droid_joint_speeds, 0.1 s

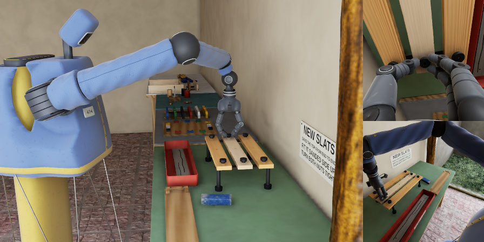R joints 111 -8 -105 80 -76 24 -5, 717 294 139, -1 0 -100, -100 -6 0, 16, tips 0 -20 176, 15 19 177, -15 19 177. Torso joints 598. Base. Camera 925 -1608 650, -22 95 -23, 97 22 -3

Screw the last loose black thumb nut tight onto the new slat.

[0.00, 0.01, 0.00, 0.01, -0.01, 0.01, 1.64, 0.99, 0.000, 0.000, 0.000, 0.000, 0.000, 0.000, 0.000, 0.000, 0.000, 0.000, 0.000, 0.000, 0.00]
